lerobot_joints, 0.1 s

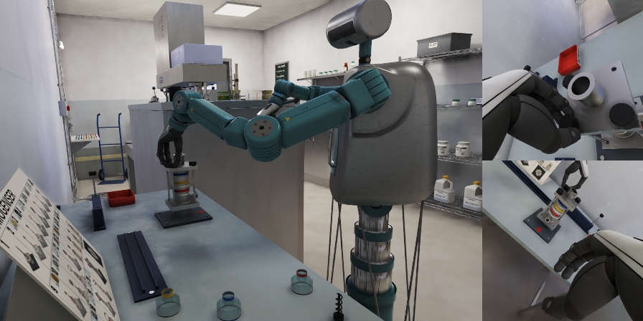R joints 96 55 -83 127 77 -63 31, 421 -128 258, 0 0 -100, 70 71 0, 38, tips 14 20 124, 24 73 125, 7 73 125. L joints 65 30 -35 73 47 -78 5, 641 260 206, -1 0 -100, -96 28 1, 16, tips 17 -31 124, 24 -62 125, 6 -62 125. Torso joints 366. Base. Camera 90 1162 393, 32 -93 -18, -95 -32 -3
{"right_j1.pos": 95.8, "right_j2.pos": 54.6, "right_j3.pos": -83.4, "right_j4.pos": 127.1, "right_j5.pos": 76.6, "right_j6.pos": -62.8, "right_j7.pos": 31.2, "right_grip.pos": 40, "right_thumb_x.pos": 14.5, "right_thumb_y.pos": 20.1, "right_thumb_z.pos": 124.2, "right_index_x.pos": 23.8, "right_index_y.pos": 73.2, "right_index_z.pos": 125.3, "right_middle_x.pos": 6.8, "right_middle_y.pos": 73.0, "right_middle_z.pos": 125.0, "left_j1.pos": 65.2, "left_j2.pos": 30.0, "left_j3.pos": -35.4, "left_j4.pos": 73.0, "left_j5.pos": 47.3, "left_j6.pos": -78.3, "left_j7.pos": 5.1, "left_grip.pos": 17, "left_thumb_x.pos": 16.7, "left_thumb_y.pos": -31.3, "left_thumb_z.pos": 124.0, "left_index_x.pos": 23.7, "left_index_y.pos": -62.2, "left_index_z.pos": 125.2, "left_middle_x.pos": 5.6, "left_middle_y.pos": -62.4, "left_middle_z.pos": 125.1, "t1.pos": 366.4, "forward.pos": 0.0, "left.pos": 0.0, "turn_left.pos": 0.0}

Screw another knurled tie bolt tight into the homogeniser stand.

{"right_j1.pos": 95.9, "right_j2.pos": 54.6, "right_j3.pos": -83.4, "right_j4.pos": 127.1, "right_j5.pos": 76.6, "right_j6.pos": -62.8, "right_j7.pos": 31.2, "right_grip.pos": 40, "right_thumb_x.pos": 14.6, "right_thumb_y.pos": 20.0, "right_thumb_z.pos": 124.2, "right_index_x.pos": 23.7, "right_index_y.pos": 73.2, "right_index_z.pos": 125.3, "right_middle_x.pos": 6.8, "right_middle_y.pos": 73.0, "right_middle_z.pos": 125.0, "left_j1.pos": 67.9, "left_j2.pos": 29.2, "left_j3.pos": -33.7, "left_j4.pos": 63.5, "left_j5.pos": 60.3, "left_j6.pos": -77.5, "left_j7.pos": -20.5, "left_grip.pos": 18, "left_thumb_x.pos": 16.8, "left_thumb_y.pos": -29.7, "left_thumb_z.pos": 124.0, "left_index_x.pos": 23.7, "left_index_y.pos": -63.8, "left_index_z.pos": 125.2, "left_middle_x.pos": 5.5, "left_middle_y.pos": -64.0, "left_middle_z.pos": 125.1, "t1.pos": 366.4, "forward.pos": 0.2, "left.pos": 0.1, "turn_left.pos": 0.0}
